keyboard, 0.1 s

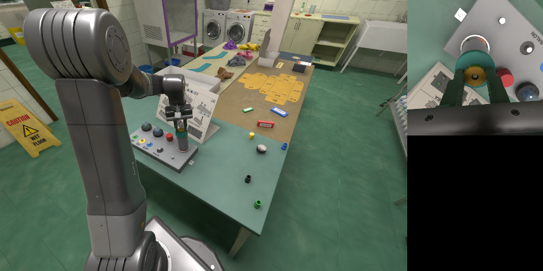R -106 519 559, 0 100 0, -98 0 -21, 29. Base. Head -52 45. Camera 696, 0 71 71, 100 0 0

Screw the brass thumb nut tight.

> x29
